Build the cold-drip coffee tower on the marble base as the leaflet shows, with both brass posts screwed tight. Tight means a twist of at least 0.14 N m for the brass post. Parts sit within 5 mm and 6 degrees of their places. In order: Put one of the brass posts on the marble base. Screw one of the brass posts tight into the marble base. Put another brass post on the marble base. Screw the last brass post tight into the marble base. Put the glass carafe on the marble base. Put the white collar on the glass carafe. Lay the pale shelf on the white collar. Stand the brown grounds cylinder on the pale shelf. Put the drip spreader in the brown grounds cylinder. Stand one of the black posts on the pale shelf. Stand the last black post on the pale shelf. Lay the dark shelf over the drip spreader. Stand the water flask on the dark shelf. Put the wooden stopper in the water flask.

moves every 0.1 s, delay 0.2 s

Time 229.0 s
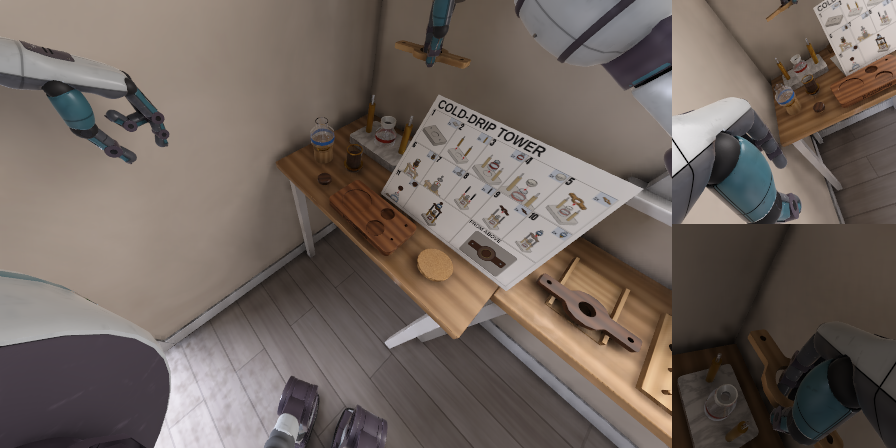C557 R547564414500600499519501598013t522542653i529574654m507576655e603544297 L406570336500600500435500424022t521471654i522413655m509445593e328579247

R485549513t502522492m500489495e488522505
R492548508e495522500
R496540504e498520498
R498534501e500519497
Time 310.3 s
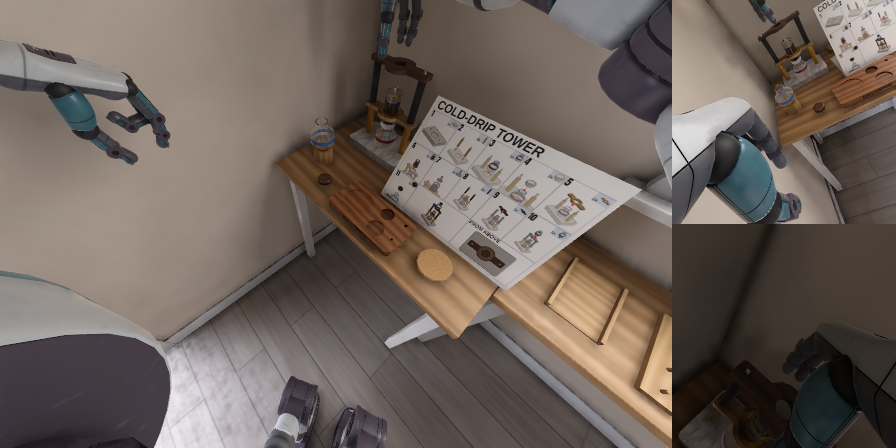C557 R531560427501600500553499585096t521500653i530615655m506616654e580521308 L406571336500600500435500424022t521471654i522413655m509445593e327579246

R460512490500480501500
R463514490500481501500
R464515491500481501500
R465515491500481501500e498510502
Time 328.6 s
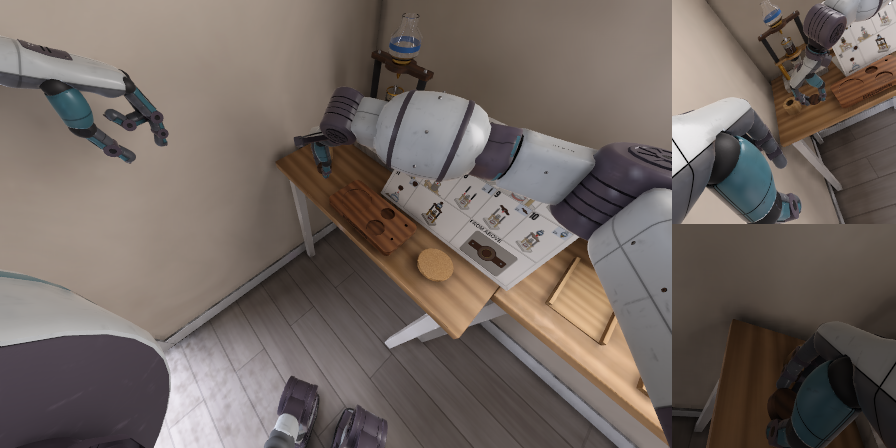C557 R486620383500600500469500595038t521527653i530585655m505586654e595558300 L406570336501600500435500424022t521471654i522413655m509445593e327579247

R517446514499498500500m500495499e507469500
R521448517499498500500e507471499
R525452521500498500500t501515497e508474497
R528454523e507477497
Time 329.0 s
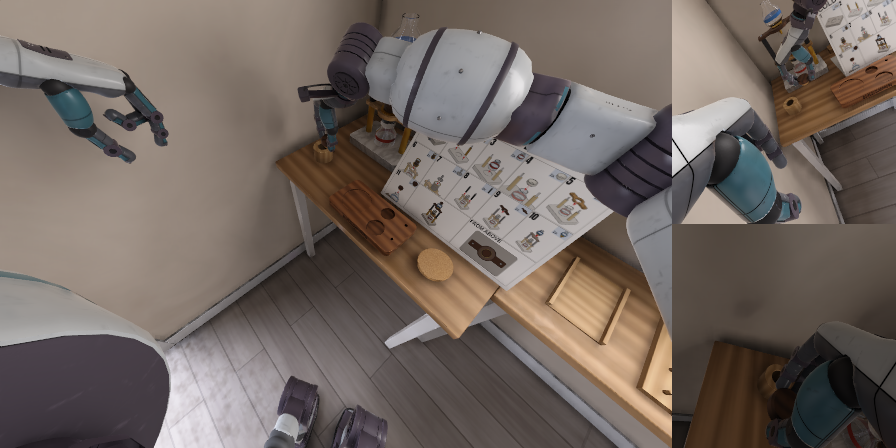C557 R492597388500600500467500594038t521527653i530584655m506585654e598546300 L406570336500600500435500424022t521471654i522413655m509445593e328579247

R530455525500499500500e506478497
R531457525499499500500e502479499
R530456526500498500500e502479498
R530456525e500480499
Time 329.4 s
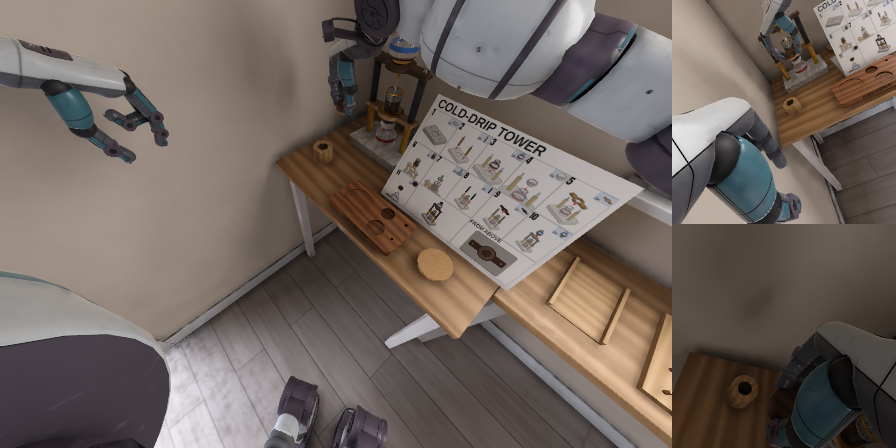C557 R505576399500600500465500594038t521527653i530584655m506585655e600536299 L406570336500600500435500424022t521471654i522413655m509445593e327579247

R530457525500499500500e497481500
R530456525500499500500e494479502
R530456525e491479504
R530459525500499500500e489482504
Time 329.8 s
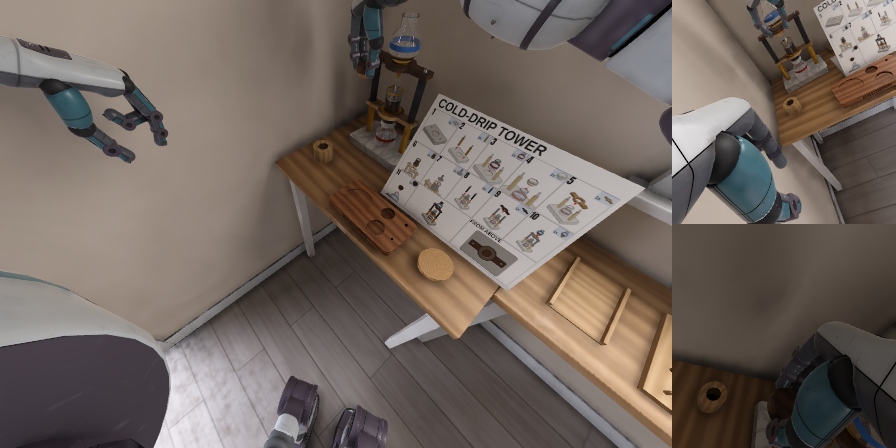C557 R516560408500600499463500593038t521527653i530584655m506585655e599528299 L406570336500600500435500424022t521471654i522413655m509445593e327579247

R530456525501498500500e487478504 Le500497499
R530457525e484477506
R529466523e482480506
R527472523501499500500
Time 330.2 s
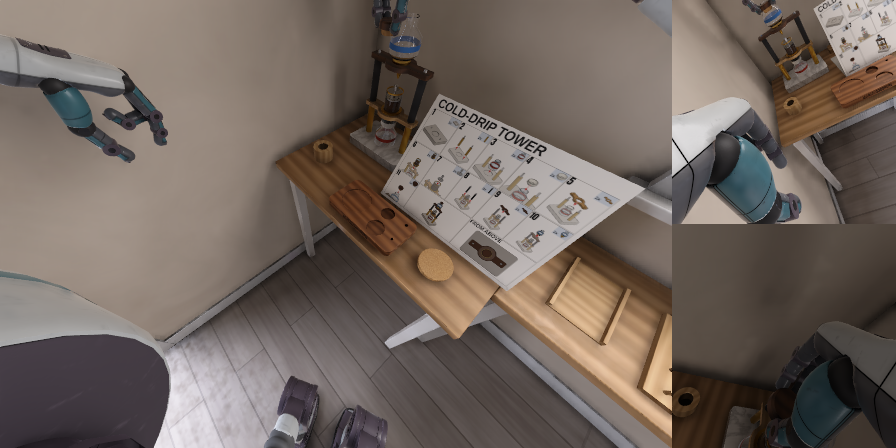C557 R530540420500600499461500592038t521527653i530584655m506585655e593520301 L406570336500600500435500424022t521471654i522413655m509445593e327578247

R523487520
R516502514501499499500
R509513507500499499500
R504514503
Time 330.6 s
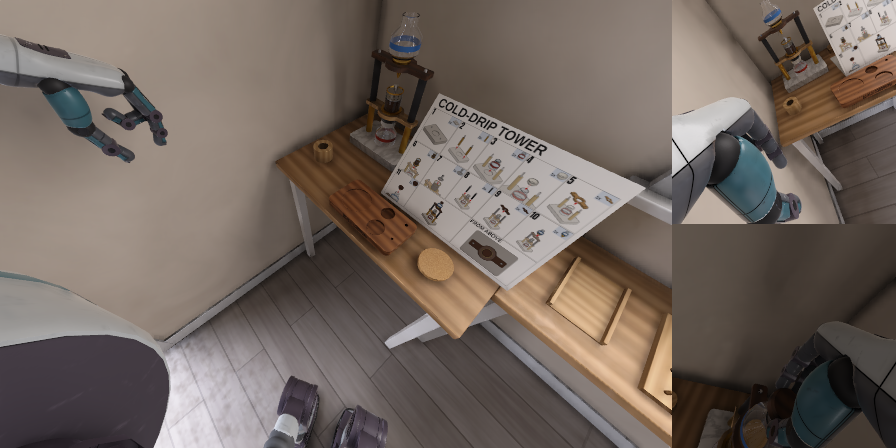C557 R539532427499600500460500592038t521527653i530584655m505585655e587516304 L406569336500600500435500424022t521471654i522413655m509445593e327578247

R501508501
hold
hold
hold
